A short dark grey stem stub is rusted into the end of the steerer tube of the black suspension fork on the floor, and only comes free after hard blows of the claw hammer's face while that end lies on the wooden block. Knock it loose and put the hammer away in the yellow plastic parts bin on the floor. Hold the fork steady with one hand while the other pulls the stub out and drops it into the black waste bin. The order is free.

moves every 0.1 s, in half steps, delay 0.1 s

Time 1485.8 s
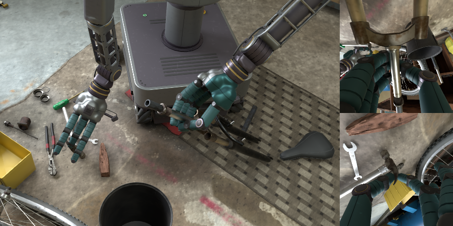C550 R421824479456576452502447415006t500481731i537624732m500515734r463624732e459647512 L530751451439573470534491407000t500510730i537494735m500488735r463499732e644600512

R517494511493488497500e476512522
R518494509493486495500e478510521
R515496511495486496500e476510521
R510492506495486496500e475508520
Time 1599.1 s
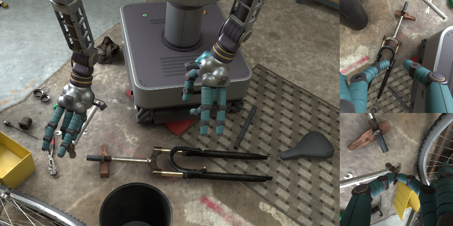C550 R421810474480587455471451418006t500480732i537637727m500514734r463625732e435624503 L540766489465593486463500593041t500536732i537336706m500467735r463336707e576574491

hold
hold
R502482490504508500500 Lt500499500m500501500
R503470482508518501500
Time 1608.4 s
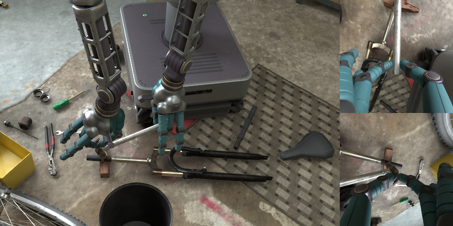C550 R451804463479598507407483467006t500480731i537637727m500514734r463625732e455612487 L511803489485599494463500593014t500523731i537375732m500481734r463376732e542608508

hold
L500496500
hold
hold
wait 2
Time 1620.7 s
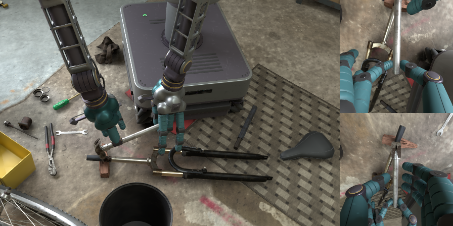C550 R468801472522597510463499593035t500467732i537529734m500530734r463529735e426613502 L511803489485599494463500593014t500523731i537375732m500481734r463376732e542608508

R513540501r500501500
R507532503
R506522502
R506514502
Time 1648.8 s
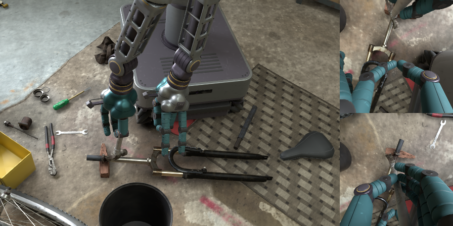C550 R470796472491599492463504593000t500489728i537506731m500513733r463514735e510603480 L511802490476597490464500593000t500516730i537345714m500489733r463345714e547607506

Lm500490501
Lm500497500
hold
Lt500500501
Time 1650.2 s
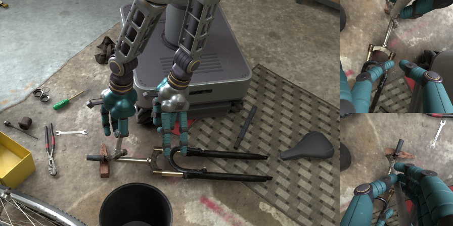C550 R470796472491599492463504593000t500489728i537505731m500513733r463513735e510603480 L511802490476597490464500593012t500522732i537336707m500482735r463336707e547607506

Lt500495500m500505500
Lt500496500m500505500
Lt500496500m500505500
Lt500496500
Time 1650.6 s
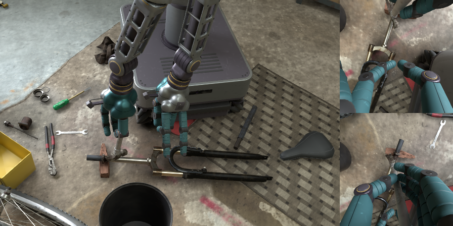C550 R470796472491599492463504593000t500489728i537505731m500513733r463513735e510603480 L511802490476597490464500593001t500517732i537336707m500488735r463336707e547607506

Lt500496500
Lt500498499i500501500m500504498r500500501
Lt500496498i500507506m500508497r500507506
Rt500510496m500492497r500485493 Lt500498499i500508507m500506498r500510508
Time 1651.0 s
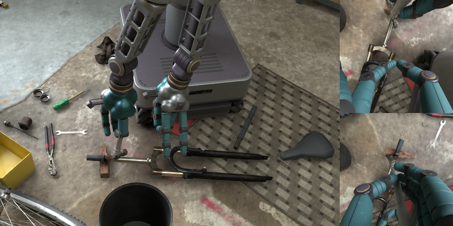C550 R470796472491599492463504593000t500489728i537505731m500513733r463513735e510603480 L511802490476597490464500593000t500515732i537337708m500490735r463336706e547607506

Li500510508r500510508
Li500509507r500510507
Lt500497499i500505504r500508506
Li500506504r500507505
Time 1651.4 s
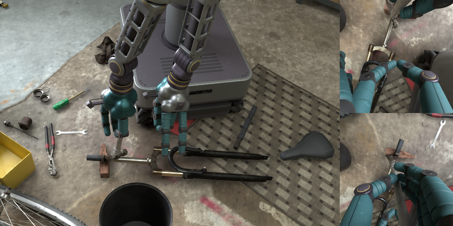C550 R470796472491599492463504593000t500489729i537505731m500513733r463513735e510603480 L511802490476597490464500593000t500515732i537348717m500491735r463349717e547607506

Lt500498499m500504498r500504503
Li500503502r500503502
Li500502501
Li500502501
Lt500499499i500501500m500502499r500499500
Lt500505499i500493495m500494499r500492495
Lt500513500i500484489m500485500r500485489
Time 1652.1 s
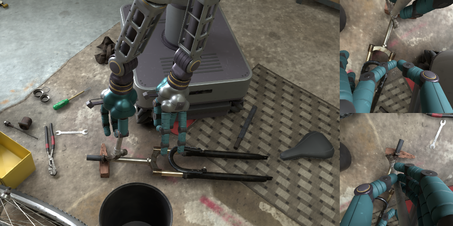C550 R470796472491599492463504593000t500489729i537505731m500513733r463513735e510603480 L511802490476597490464500593000t500515732i537354721m500490735r463353720e547607506

Lt500515500i500484488m500482500r500484487
Li500488490
Lm500493500
Rt500510496r500484493 Lt500502500m500499500
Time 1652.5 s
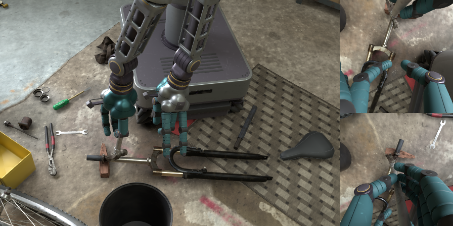C550 R470796472491599492463504593000t500489729i537505731m500513733r463513735e510603480 L511802490476597490464500593028t500529732i537337708m500473734r463337707e547607506

hold
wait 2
L500498500t500496500m500504500
hold
Lt500496500m500505500
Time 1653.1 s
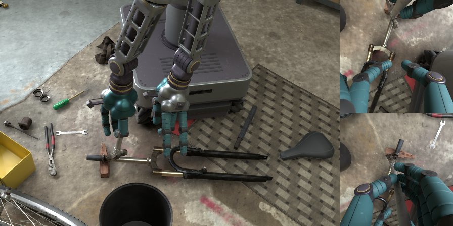C550 R470796472491599492463504593000t500489729i537505731m500513733r463513735e510603480 L511802489476597490464500593026t500529732i537336706m500475734r463336707e547608506

Lt500496500m500505500
Lt500496500m500505500
Lt500496500m500505500
Lt500496500m500505500
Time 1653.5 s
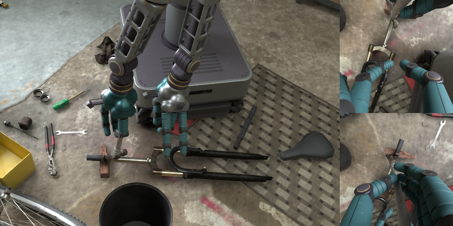C550 R470796472491599492463504593000t500489729i537505731m500513733r463513735e510603480 L511802490476597490464500593016t500524732i537336706m500480734r463336707e547608506

Lt500496500m500505500
Rt500509496i500499500r500483492 Lt500496500m500505500
Lt500496500m500505500
Lt500496500m500505500
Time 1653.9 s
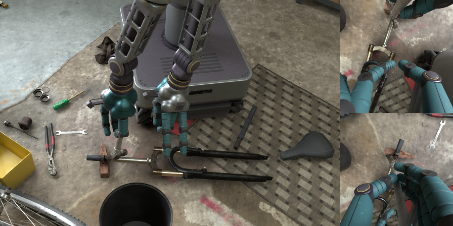C550 R470796472491599492463504593000t500489729i537504731m500513733r463513735e510603480 L511802489476597490464500593006t500520732i537336706m500486735r463336707e547608506

Lt500496500m500505500
Lt500496500m500503500
Lt500496500
Lt500496500
Lt500499500i500501501m500504499
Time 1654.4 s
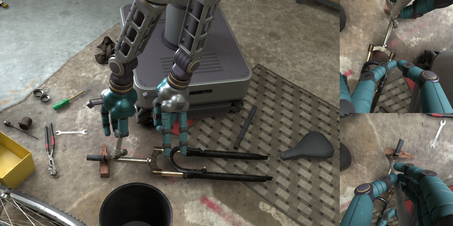C550 R470796472491599492463504593000t500489729i537504731m500513733r463513735e510603480 L511802489476597490464500593000t500515732i537336706m500490735r463336707e547608506

Lt500498499i500507506m500506498r500507506
Lt500498499i500509508r500510508
Li500510508m500505498r500510508
Lt500497499i500510508r500510507
Li500509506r500508506
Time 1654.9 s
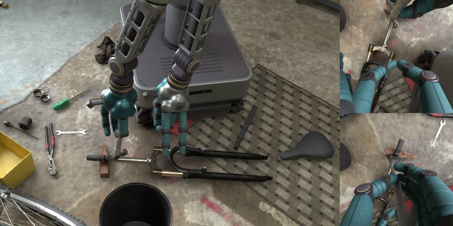C550 R470796472491599492463504593000t500489729i537504731m500513733r463513735e510603480 L511802490476597490464500593000t500515732i537345714m500491735r463346714e547608506

Li500507505r500507505
Li500505503
Lr500503502
Lt500498499m500504498
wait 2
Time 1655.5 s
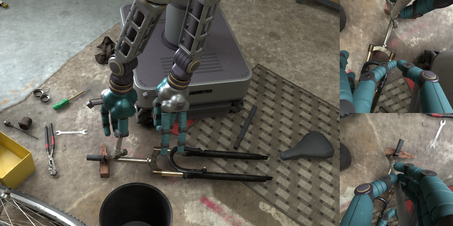C550 R470796472491599492463504593000t500489729i537504731m500513733r463513735e510603480 L511802489476597490464500593000t500515732i537355721m500491735r463354720e547608506

R500476504 L517480501499500502500t500500499i500499499m500502499r500499500
R498460510 L537464500t500508500i500492495m500492500r500492495
R494458521498496499500 L562446497498500506500t500514500i500486490m500480500r500485489
R489472532498494499500 L572438499t500519500i500485489m500477500r500484487
R486488546498492499500 L581432498500500506500i500488490
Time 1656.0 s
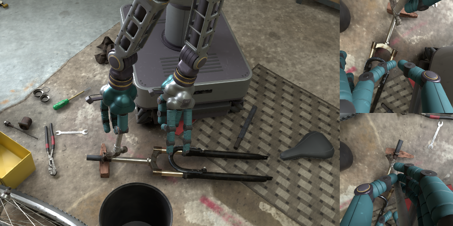C550 R469791474491599491462505592000t500489729i537504731m500513733r463513735e513599479 L517796489475596489464501593009t500521732i537347716m500484734r463347716e550601503

R487494549496490498500 L579428498500500506500
R483496551496490500500 L585428498501500507500i500497497
R485496552496490500500t500509497r500482492 L583428497501500507500t500501500e604442467
R486496550496488500500 L581432498501500507500e611444472
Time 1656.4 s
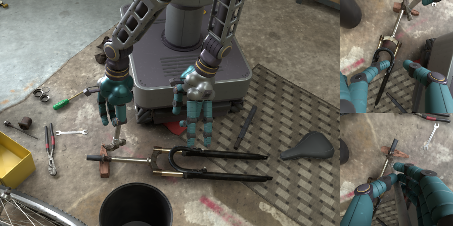C550 R466790483493599489456507590000t500489729i537504731m500513733r463513735e519604482 L533782488471595487463502593040t500535732i537336707m500467735r463336707e561588496

R486498550494484500500 L575436501501500507500e606448479
R485502552494482500500e515546526 L567442499e599454484
R488502551492480499500e496540520 L558450500500500504500e588460491
R486504550491480501500e481538514 L543460500500500504500e573470495
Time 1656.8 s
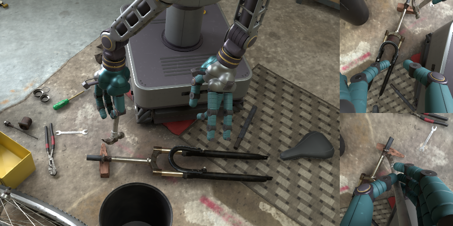C550 R463791493495599485447510584000t500489730i537504731m500513734r463513735e524612487 L549769487467593486463501593040t500536732i537336706m500467735r463336706e578577491

R488506551492478499500e475538514 L534470501e560480496
R488506551492478499500e468540511 L519482501e539490499
R488506551490478498500e461538510 L506490500e522498500
R488506551490480498500e453538509 Le511504500
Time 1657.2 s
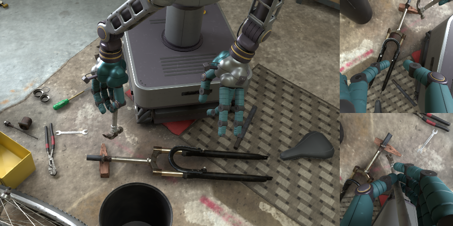C550 R461794503498598479434514574000t500489730i537504731m500513734r463513735e520619490 L556763487466593486463501593040t500536732i537336706m500467735r463336706e588571491

R488508551493480497500e434532503
R490510550493480497500e413524497
R492514546493482497500e411526500
R493516543494484498500e421528509
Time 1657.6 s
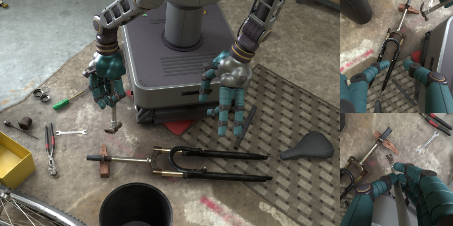C550 R458797513502596474424518563000t500489730i537504731m500513734r463513735e509626491 L556763487466593486463500593040t500536732i537336706m500467735r463336706e588571491

R492518540494486498500e430530512
R493514532496490498500e443524513
R496510524497494497500e457518510
R500502511499496497500e474508505 L502496501
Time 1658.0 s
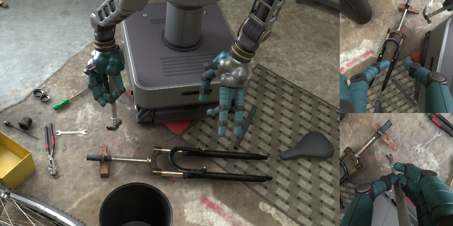C550 R456801520505595470418521554000t500489730i537504731m500513734r463513735e495632493 L556763487466593486463500593040t500536732i537336706m500467735r463336706e589571491

hold
R500492500500500500500
hold
hold
